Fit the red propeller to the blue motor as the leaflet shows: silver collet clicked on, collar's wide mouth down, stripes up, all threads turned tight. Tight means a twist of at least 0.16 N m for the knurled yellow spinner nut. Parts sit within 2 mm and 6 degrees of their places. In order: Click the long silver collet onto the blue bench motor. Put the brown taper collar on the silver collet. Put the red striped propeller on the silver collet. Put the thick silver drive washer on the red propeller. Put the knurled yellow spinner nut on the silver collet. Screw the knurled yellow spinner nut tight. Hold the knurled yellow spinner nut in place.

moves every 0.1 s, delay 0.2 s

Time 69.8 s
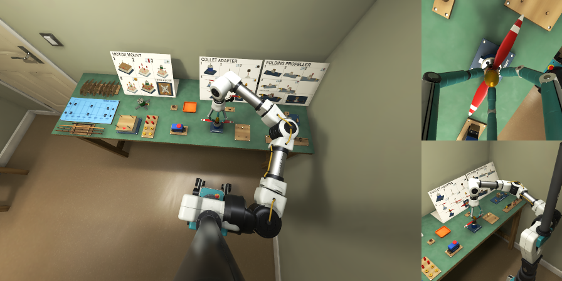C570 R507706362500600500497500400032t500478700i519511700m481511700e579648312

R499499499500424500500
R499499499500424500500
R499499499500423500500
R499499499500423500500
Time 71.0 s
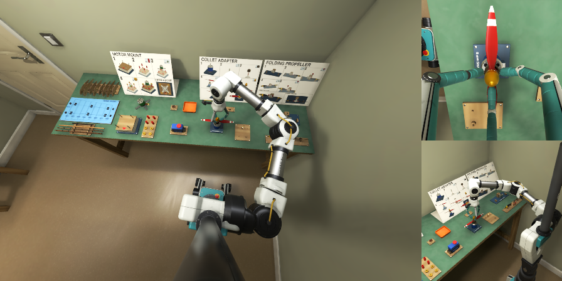C570 R507706362500600500557500582032t500478700i519511700m481511700e579648312

R499499499500447500500t500506500i495497500m504497500
R498499499500470500500m504497500
Rt500506500i495497500m505497500
R498499499500500500500t500502499i498498499m502499499
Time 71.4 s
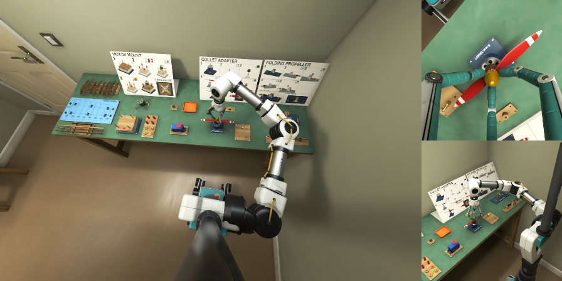C570 R507706362500600500474500597025t500482700i516510700m484509700e580648312

R499499499500523500500t500507498i492494497m509496497
R499499499500548500500t500512496i486491494m515492494
R499499499500568500500t500515495i482489493m519490493
R499499499500575500500i481491493m517489493
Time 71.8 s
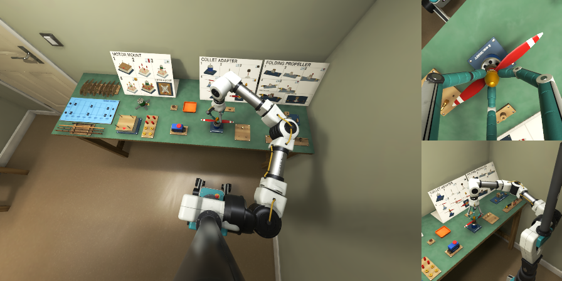C570 R507706362500600500482500598022t500483700i516509700m485509700e579648312

R499499499500577500500m516488493
R499498500500577500500
R499498500500577500500
R499499500500577500500
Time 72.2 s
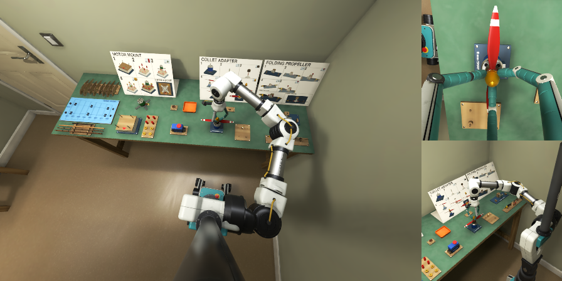C570 R507706361500600500553500585021t500484699i515508700m486509699e580648312

R499499499500577500500
R499499499500578500500
R499499499500578499500
R499499499500577499500i481492493m516488493
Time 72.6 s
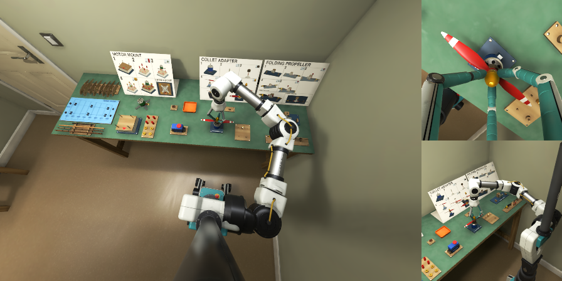C570 R507706362499600500600501501021t500484699i515508700m486509699e580648312

R499498499500577499500
R499499499500577500500
R499499499500577500500
R499499499500577500500
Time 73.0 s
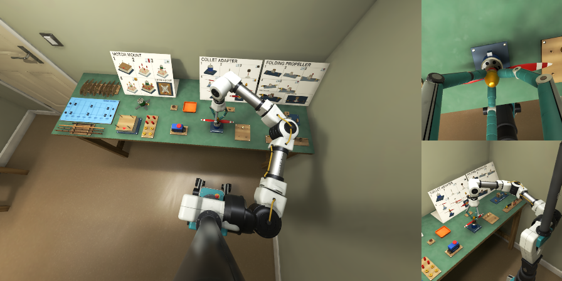C570 R507707362500600500563500422021t500484699i515509700m486508699e579648312

R499498499500577500500
R499499499500578500500
R499499499500578500500
R499499499500577500500
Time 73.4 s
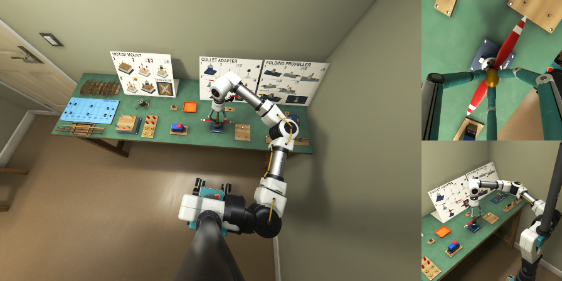C570 R507707362500600500479500402021t500484699i515509700m486508699e580649312

R499499499500577500500
R499499499500577500500
R499499499500577500500
R499498499500573500500e500497500
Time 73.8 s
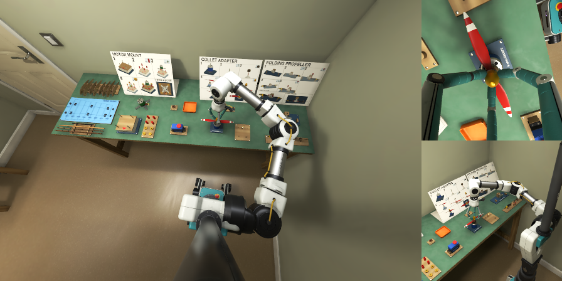C570 R507707362500600500410500456021t500484699i515509700m486508699e580649312

R499498499500553500500
hold
hold
hold
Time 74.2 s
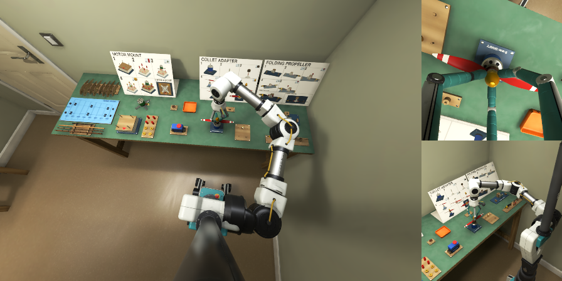C570 R507707362500600500403500525021t500484699i515509700m486508699e580648312

hold
Rt500510497i486494495m512491495
R498498499500495500500t500503499i495498499m504497499
R498498499500474500500t500499500i501500500m499500500
R498499499500451500500t500499500i501501500m499501500
R499499499500433500500t500499500i502501500m499501500
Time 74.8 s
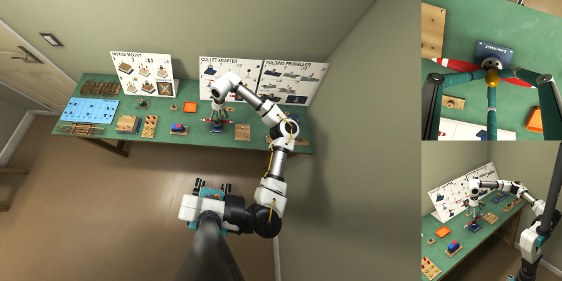C570 R507706362500600500405500532021t500484699i515509700m485509699e580648312

R499499499500426499500t500498500i502501500m499502500
R499499499500424499500t500496500i503501500m497502500
R499499499500423500500
R499499499500423500500
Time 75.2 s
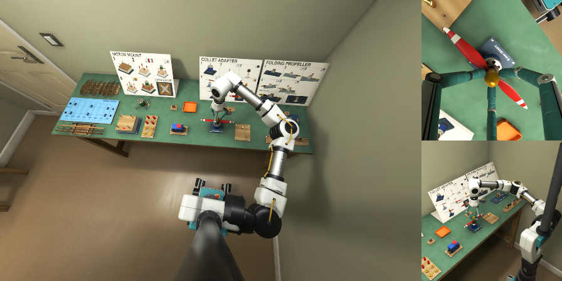C570 R507706362499600500402499479026t500481700i517511700m483509700e580648312

R499499499500423500500
R499499499501423500500
R498499499501423500500
R499499499500423500500
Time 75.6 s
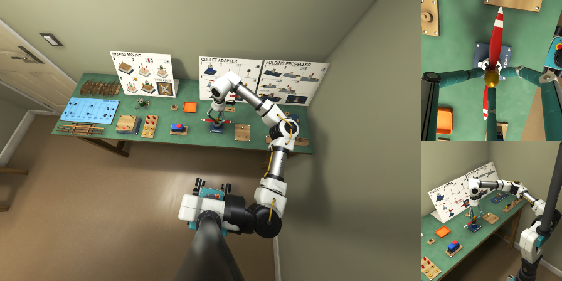C570 R507706362500600499455499411032t500478700i519512700m481511700e579648312

R499499499500424500500
R499499499500424500500
R498499499500424500500
R499499499500423500500
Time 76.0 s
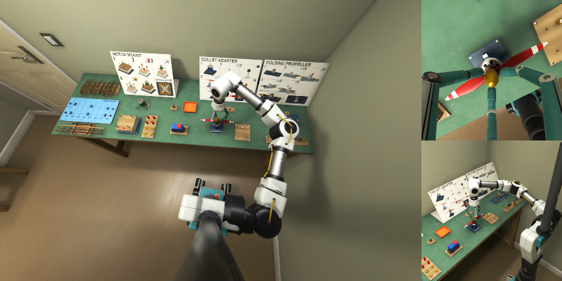C570 R507706362500600500541500409032t500478700i519512700m481511700e579648312

R499499499500423500500
R499499499501423500500
R499499499501423500500
R499499499500423500500
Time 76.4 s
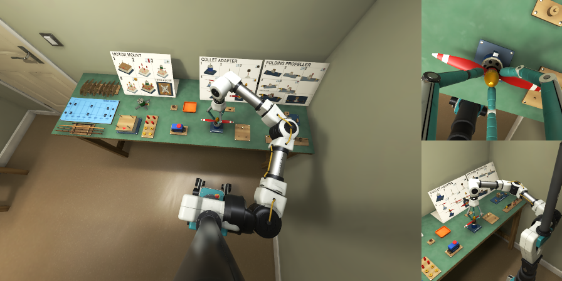C570 R507706362500600499599500485032t500478700i519512700m481511700e579648312

R499499499500424500500
R499499499500424500500
R499499499500424500500
R499499499500423500500
